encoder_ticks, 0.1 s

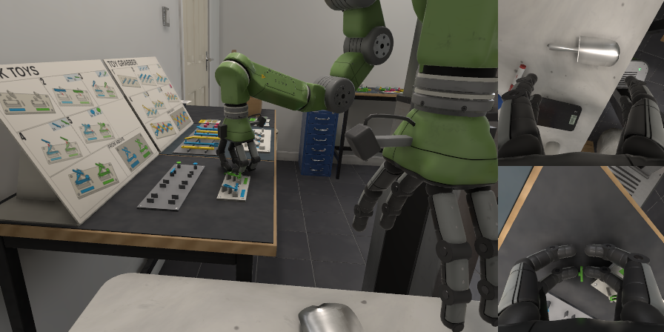R joints -16 -31 59 79 122 144 22, 379 -116 802, -6 -4 -100, -46 89 -1, 10, tips 18 -13 130, 18 13 131, -18 13 131, -18 -13 131. L joints 49 -43 91 69 111 159 151, 290 443 917, 0 0 -100, 0 -100 0, 126, tips 18 74 147, 18 -74 147, -18 -74 147, -18 74 147. Torso joints 688. Base. Camera 514 687 1108, -19 -92 -34, -98 19 4
1864,1692,2720,2950,3436,3685,2296,10,18,-13,130,18,13,131,-18,13,131,-18,-13,131,2611,1557,3082,2832,3306,3855,3767,126,18,74,147,18,-74,147,-18,-74,147,-18,74,147,688,0,0,2048

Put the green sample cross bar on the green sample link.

1865,1691,2720,2951,3436,3685,2296,4,18,-8,130,18,8,131,-18,8,131,-18,-8,131,2611,1557,3082,2832,3306,3855,3767,126,18,74,147,18,-74,147,-18,-74,147,-18,74,147,688,0,0,2048
